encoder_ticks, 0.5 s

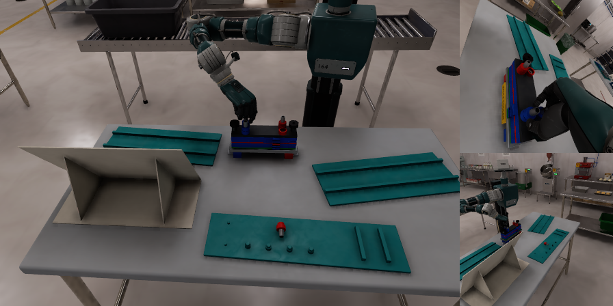R joints 116 99 -115 130 115 -63 -46, 338 -245 142, 2 5 -100, 32 95 6, 14, tips 15 27 124, 15 68 126, 7 44 67, -10 41 60, -22 40 54. Torso joints 700. Base. Camera 1182 -18 751, -71 -24 -66, -29 96 -4
3371,3178,735,3525,3351,1331,1525,14,15,27,124,15,68,126,7,44,67,-10,41,60,-22,40,54,700,0,0,2048

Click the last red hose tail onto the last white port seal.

3395,3180,705,3525,3344,1332,1524,15,15,26,124,15,67,126,6,44,73,-10,40,66,-22,40,58,739,0,0,2048
